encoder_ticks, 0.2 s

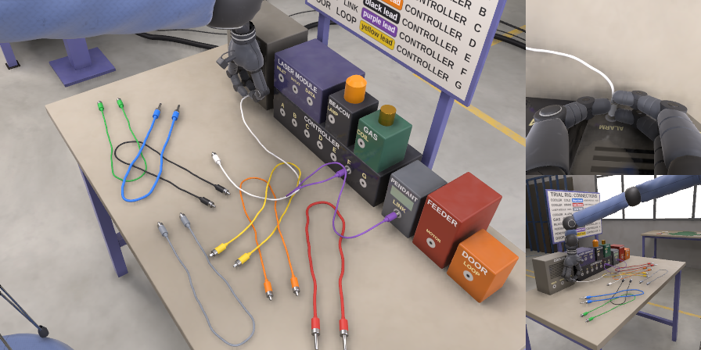R joints 78 21 -102 65 -68 -8 57, 931 -137 45, 9 -2 -100, 22 98 0, 3, tips 0 -15 159, 15 9 160, -15 13 161. Torso joints 855. Base. Camera 93 -925 874, 53 47 -70, 66 -75 0
2940,2283,891,2782,1273,1960,2695,3,0,-15,159,15,9,160,-15,13,161,855,0,0,2048

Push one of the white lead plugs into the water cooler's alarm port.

2941,2282,892,2777,1274,1961,2693,0,0,-2,151,15,-1,154,-15,1,155,855,0,0,2048
